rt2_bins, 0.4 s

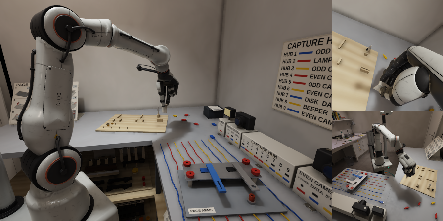R 657 126 167, 1 1 -100, 91 41 1, 8, tips 22 52 176, 34 82 178, 9 82 178, -15 61 79, -31 59 72. Base. Camera -17 -500 380, 71 65 -27, 67 -74 0

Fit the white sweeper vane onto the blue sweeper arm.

0 88 62 128 128 129 87 255 128 128 128 128 128 128 128 128 128 128 128 128 128 128 128 128 128 128
